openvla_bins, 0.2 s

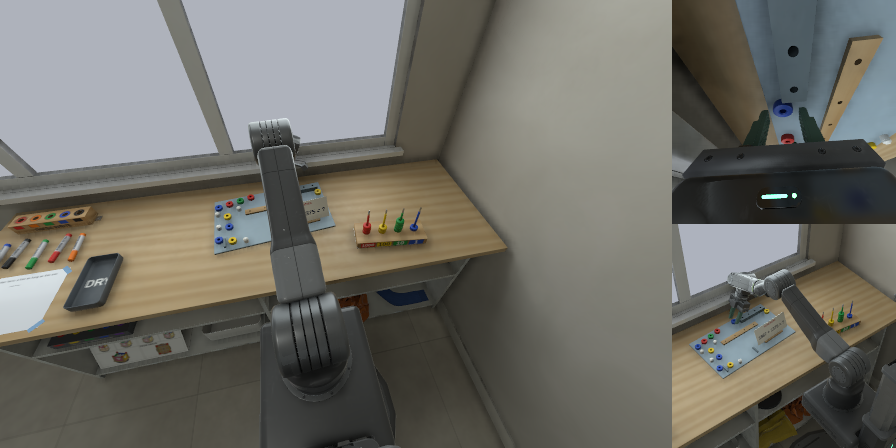R -266 -151 1096, -40 69 60, 29 72 -63, 42. Base. Head -11 49. Camera 764, 0 -66 -76

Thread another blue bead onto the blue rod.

128 132 133 128 128 128 97 128 128 128 128 128
